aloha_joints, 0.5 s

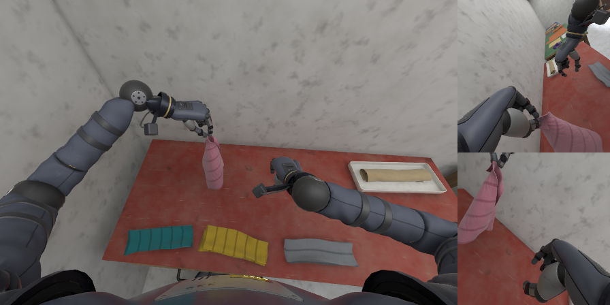R joints 27 49 -62 138 4 -85 69, 407 -150 1094, 14 0 -99, 99 5 14, 22, tips 15 21 124, 16 72 125, 6 44 74, -10 40 66, -22 39 59. L joints 45 38 -42 103 85 -66 -32, 516 72 1192, 6 -25 -97, -25 93 -26, 0, tips 15 -41 125, 17 -56 126, 7 -45 63, -10 -43 56, -22 -42 50. Torso joints 934. Base. Head 0 54. Camera 123 0 1636, 58 0 -81, 0 -100 0
[0.782, 0.655, -0.732, 1.795, 1.475, -1.148, -0.553, 0.00, 0.015, -0.041, 0.125, 0.017, -0.056, 0.126, 0.007, -0.045, 0.063, -0.010, -0.043, 0.056, -0.022, -0.042, 0.050, 0.469, 0.857, -1.089, 2.403, 0.070, -1.476, 1.213, 0.22, 0.015, 0.021, 0.124, 0.016, 0.072, 0.125, 0.006, 0.044, 0.074, -0.010, 0.040, 0.066, -0.022, 0.039, 0.059, 0.934, 0.000, 0.000, 0.000, 0.001, 0.948]

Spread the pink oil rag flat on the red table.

[0.783, 0.655, -0.733, 1.796, 1.474, -1.148, -0.552, 0.00, 0.018, -0.065, 0.114, 0.020, -0.032, 0.115, 0.007, -0.044, 0.063, -0.010, -0.043, 0.056, -0.021, -0.042, 0.050, 0.468, 0.857, -1.089, 2.404, 0.070, -1.476, 1.213, 0.23, 0.015, 0.021, 0.124, 0.015, 0.072, 0.125, 0.006, 0.044, 0.075, -0.010, 0.040, 0.066, -0.021, 0.039, 0.059, 0.934, 0.000, 0.000, 0.000, -0.001, 0.948]
